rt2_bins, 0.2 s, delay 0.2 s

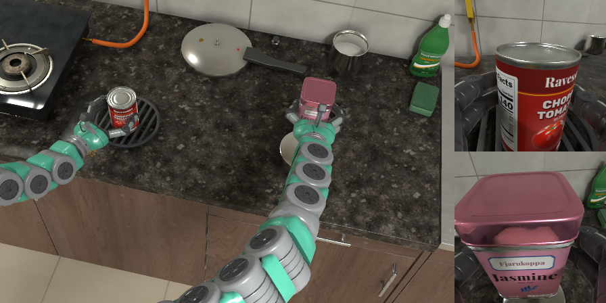R 742 -591 1140, 93 -12 -34, -13 -99 0, 67, tips 0 -48 145, 12 37 146, -12 37 146. L 802 -97 993, 86 -51 -5, -51 -86 0, 68, tips 0 47 145, 12 -38 147, -12 -38 147. Camera -150 -393 2218, 57 0 -82, 8 -100 5

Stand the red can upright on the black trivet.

0 128 128 127 128 128 128 149 128 128 128 128 128 128 128 128 128 128 128 128 128 128 128 108 128 129 128 128 126 128 128 126 128
